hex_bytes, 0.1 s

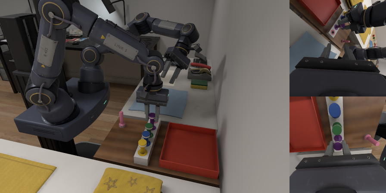R 26 442 593, 0 100 0, -96 0 27, 26. L 97 344 739, -45 70 -55, -73 -64 -22, 44. Base. Camera 529, 0 51 86, 100 1 0

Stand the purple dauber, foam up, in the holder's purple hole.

80380281F800800800FFA80080080080080080099F800800800
